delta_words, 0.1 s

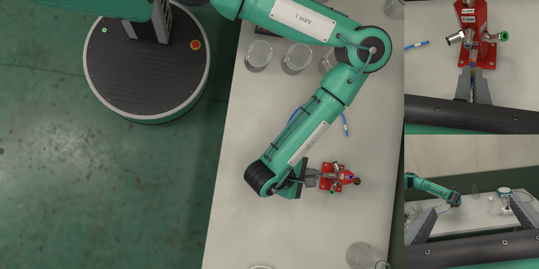R -385 714 -12, 97 7 -24, -24 -9 -97, 110. L 310 1101 4, 77 63 5, -15 26 -95, 5. Camera 1169, 0 99 10, 100 0 0

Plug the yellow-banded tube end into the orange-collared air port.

R right 1 tipaway 0 L right 14 near 3 tipright 1 close 4
